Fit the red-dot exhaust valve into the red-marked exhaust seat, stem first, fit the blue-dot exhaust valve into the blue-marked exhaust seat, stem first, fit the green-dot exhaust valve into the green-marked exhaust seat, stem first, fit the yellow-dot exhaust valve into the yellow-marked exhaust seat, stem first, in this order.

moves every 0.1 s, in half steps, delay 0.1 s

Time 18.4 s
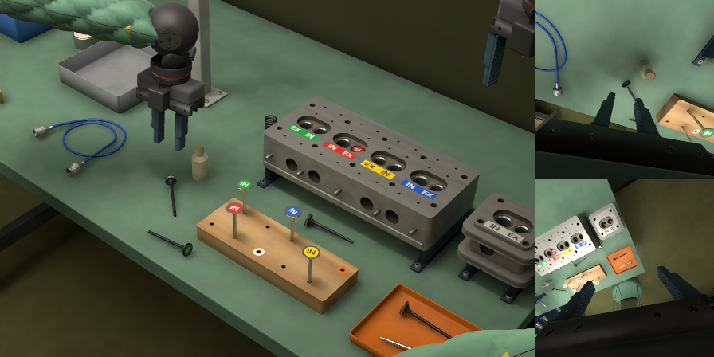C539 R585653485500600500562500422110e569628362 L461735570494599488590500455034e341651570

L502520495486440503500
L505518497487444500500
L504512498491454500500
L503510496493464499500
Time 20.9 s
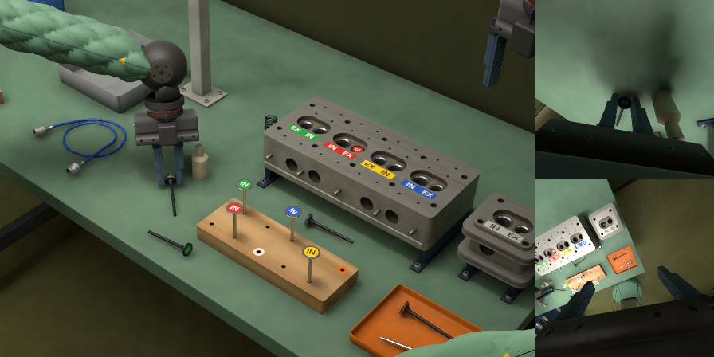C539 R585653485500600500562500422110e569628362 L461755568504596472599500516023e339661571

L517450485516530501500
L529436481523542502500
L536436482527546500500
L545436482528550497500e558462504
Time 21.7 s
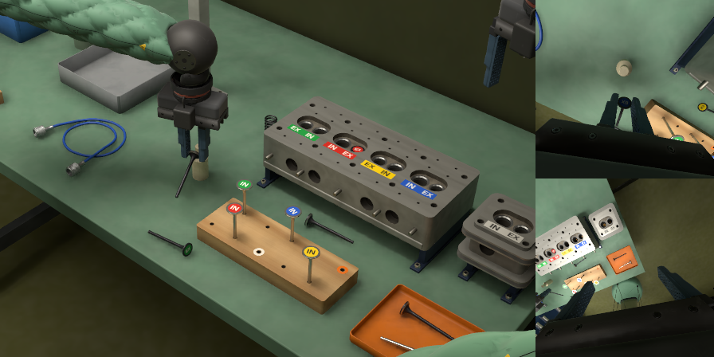C539 R585653485500600500562500422110e569628362 L475735563501600502592500461023e351649571

L578442481521554485500
L582442481520552481500e557478498
L587442481517550480500
L593442480516552478500
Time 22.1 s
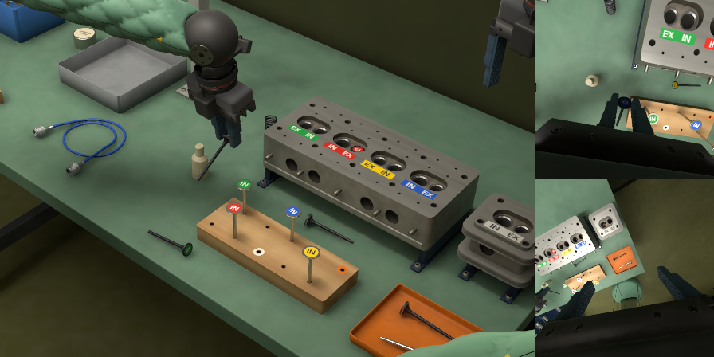C539 R585653485500600500562500422110e569628362 L491723560514598514571500429023e360644571

L597444480514554479500
L597446480512552478500e555498499
L601446478510552475500e555502499
L600450476506552472500e552512501
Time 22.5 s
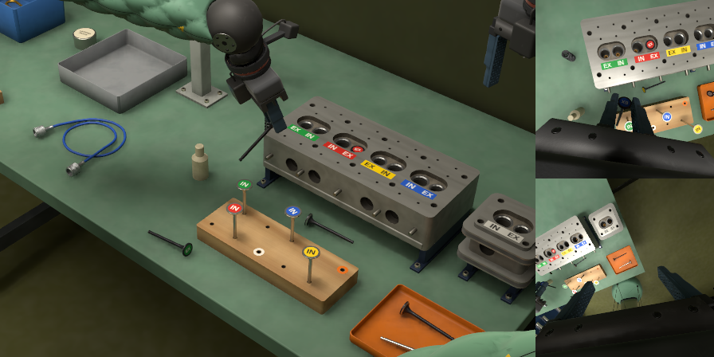C539 R585653485500600500562500422110e569628362 L512712556534593515538501408023e369641571

L602454475505552470500e553524502
L601462474502550468500e554536504
L600468472500550464500e552546505
L596474472497546463500
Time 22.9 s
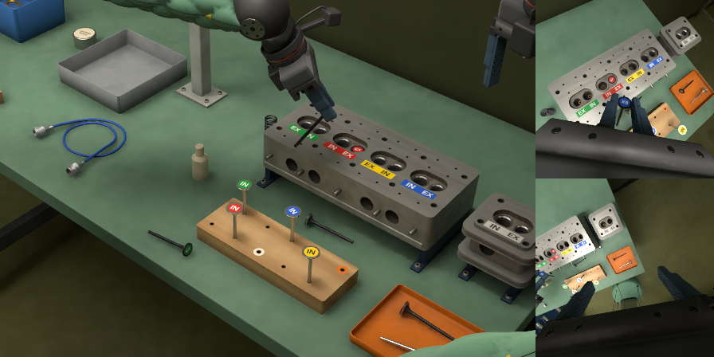C539 R585653485500600500562500422110e568628362 L533703552555583501501500400023e378644571

L592482469493544463500
L589494468489542461500
L585502468487540462500
L579506469484536463500
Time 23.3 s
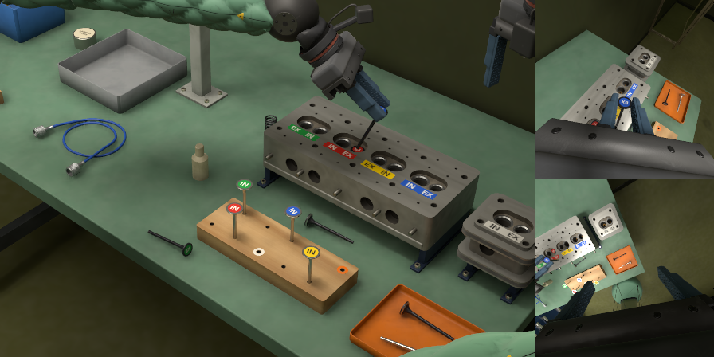C539 R585653485500600500562500422110e568628362 L554700545571566476468500405023e388657572

L572506470483532466500
L559506475483528471500
L546504479485522479500
L525502487491512487500
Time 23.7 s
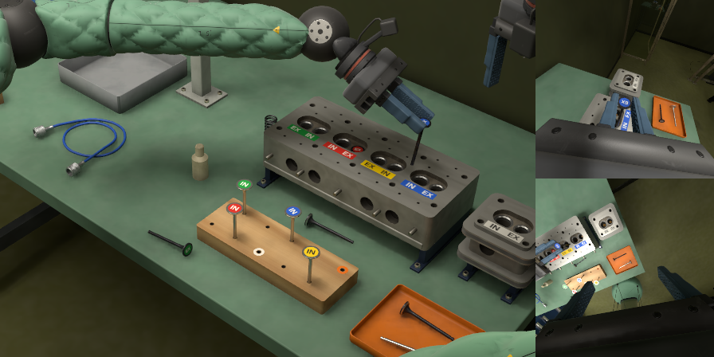C539 R585653485500600500562500422110e568628362 L569701540576545452446501416023e400682570

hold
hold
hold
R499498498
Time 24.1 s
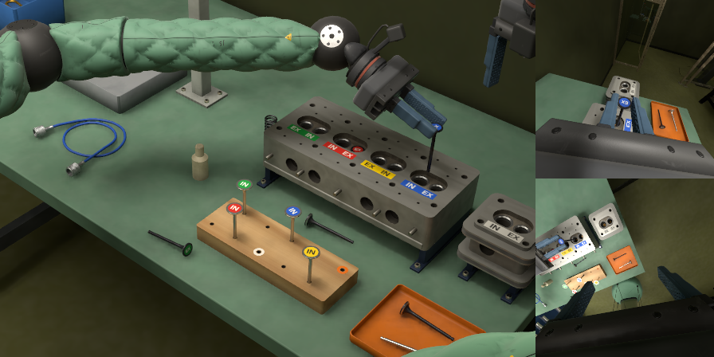C539 R585653485500600500562500422110e568628362 L572702539575538446442501419023e403689568

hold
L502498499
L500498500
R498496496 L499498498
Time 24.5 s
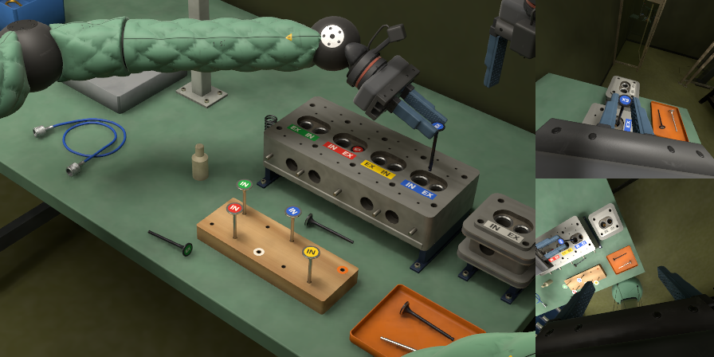C539 R586653485500600500562500421110e568628362 L573702539575538446442501419023e404689568

hold
hold
hold
L512512489
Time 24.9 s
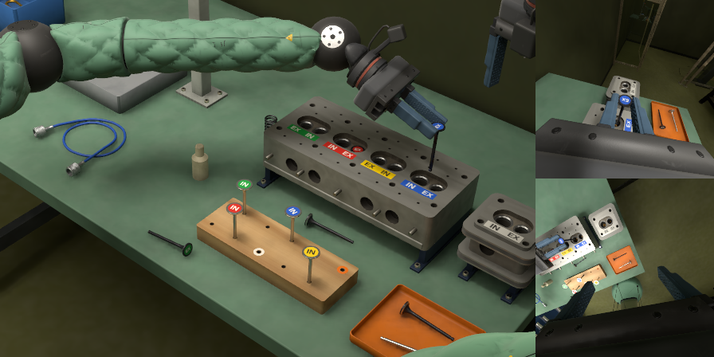C539 R586653485500600500562500422110e568628362 L573702539575538446442501419023e404689568

L524528481
L519538484
L507540492
L499540498
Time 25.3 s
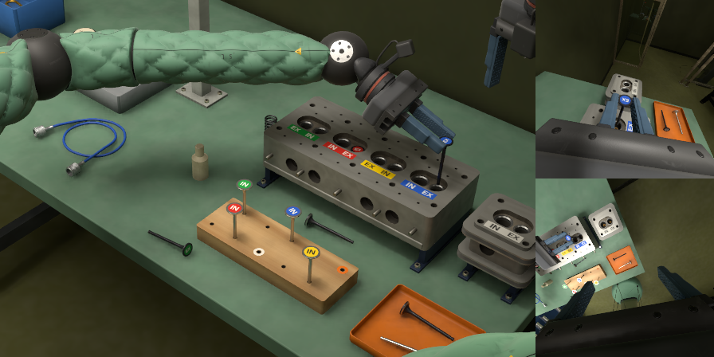C539 R586654485500600500562500422110e568628362 L576709536575538446442501419023e407692567

L496534497e515526490
R496496497 L496520497
hold
hold
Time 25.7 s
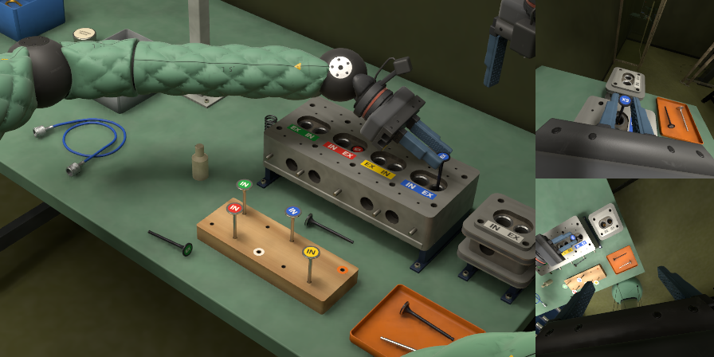C539 R585653485500600500562500422110e569628362 L576715536575538446442501419023e407695566

hold
L499496498
hold
L497494499
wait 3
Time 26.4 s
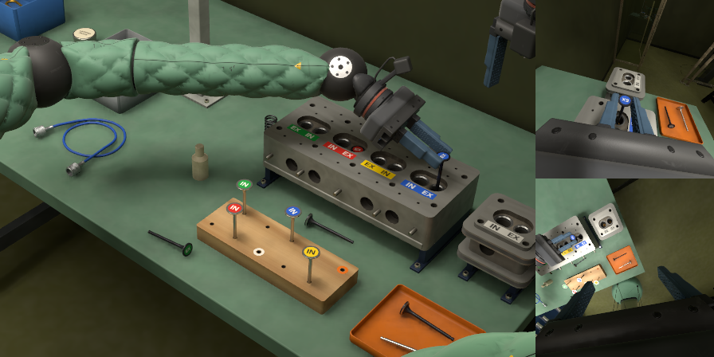C539 R585653485500600500562500422110e569628362 L576715536575538446442501419023e407695566

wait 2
L498498496
L498502496
L498504496
L499504498
L499506498
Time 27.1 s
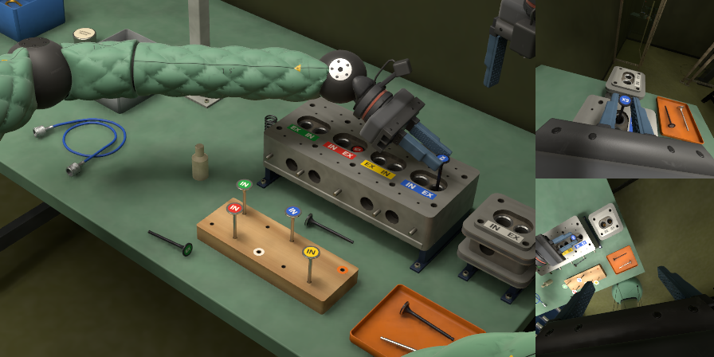C539 R585653485500600500562500422110e569628362 L576716536575538446442501419023e407696566

L499506498
L499506498500500500500
L499506498
L499508498
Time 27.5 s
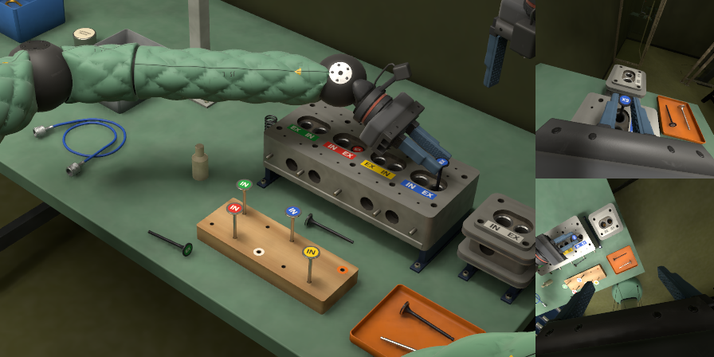C539 R585653485500600500562500422110e569628362 L576718536575538446442500419023e407697566

L499510498
L499510498
L498510496
L498508496
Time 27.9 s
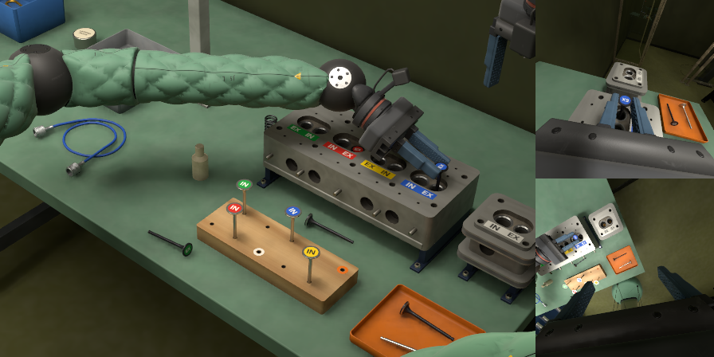C539 R585653485500600500562500422110e569628362 L576721536575538446441500419023e407698566

L499510498
L499508498
L499506498
L499506498
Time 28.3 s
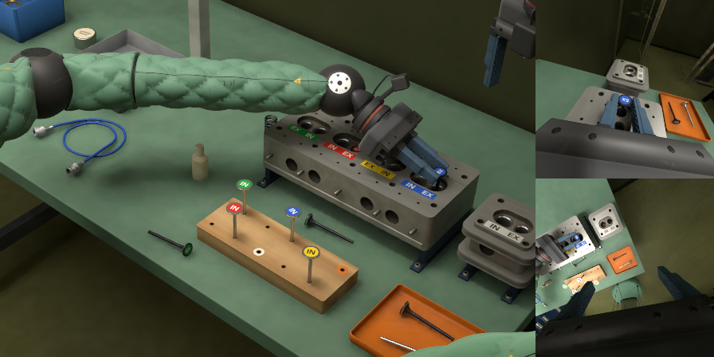C539 R585653485500600500562500422110e569628362 L576723536575538446442501419023e407700565

L499508498
L499506498
L499502498
L501500497500500500517
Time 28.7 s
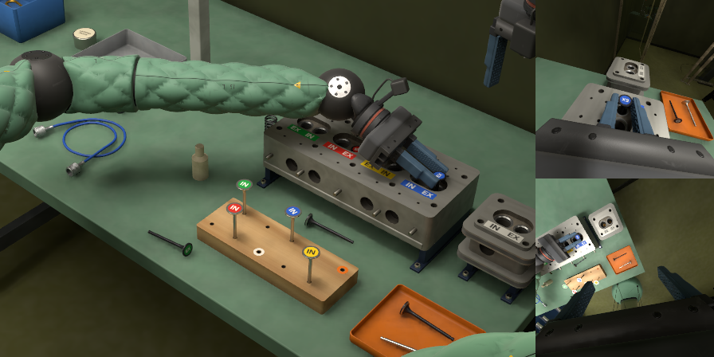C539 R585653485500600500562500422110e569628362 L576725536575538446441501419023e407701565

hold
hold
hold
hold
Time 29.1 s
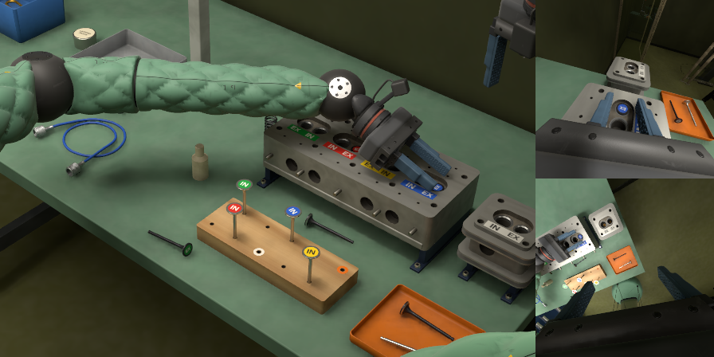C539 R585653485500600500562500422110e569628362 L576726536575538446441501419040e407701565

L496496497
hold
hold
hold
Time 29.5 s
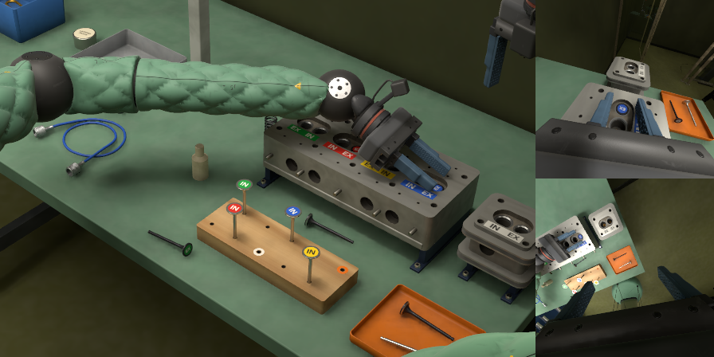C539 R585653485500600500562500422110e569628362 L576726536575538446441501419040e407701565

L470484497507498510500
L436472497514496520500
L407454498520492526500
L393454491521492532500e446380525
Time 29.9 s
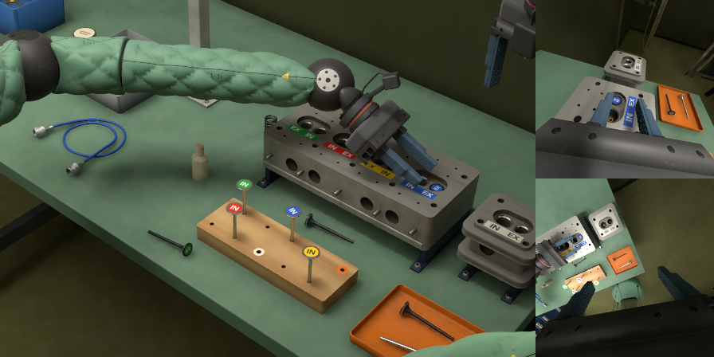C539 R586654485500600500562500422110e569628362 L568723536572548450443501418040e402693568

R498496496 L384456492522494534500
L381466491523496536500
L378476490523498536500
L375482487521498537497e447430502
